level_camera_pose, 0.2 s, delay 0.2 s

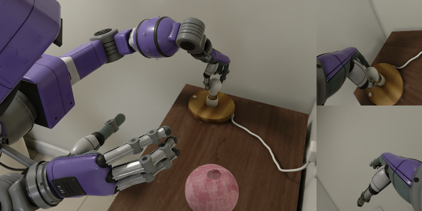R -25 329 346, 72 -16 68, 59 -39 -71, 96, tips 15 -12 123, 21 106 124, 4 106 125, -13 107 122. L 182 626 864, 0 100 0, -82 0 -58, 25, tips 15 -19 124, 15 -72 125, 6 -45 62, -10 -43 56. Camera 730, 0 64 77, 100 -1 0
R494582337572484568559461429096t500500500i500500500m500500500r500500500 L545656466500600500418500442025t500500500i500500500m500500500r500500500

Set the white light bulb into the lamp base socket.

L545659466500600500418500442010t501486497i502514497
